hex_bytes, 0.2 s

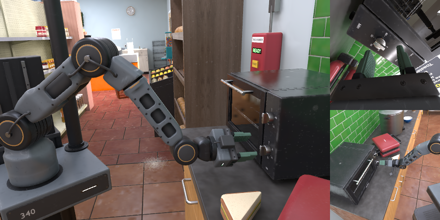R 222 317 637, 99 6 14, -7 -64 76, 48. Camera 1326, -1 29 96, 100 5 0

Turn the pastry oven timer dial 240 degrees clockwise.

83C77088A8007F17257D5
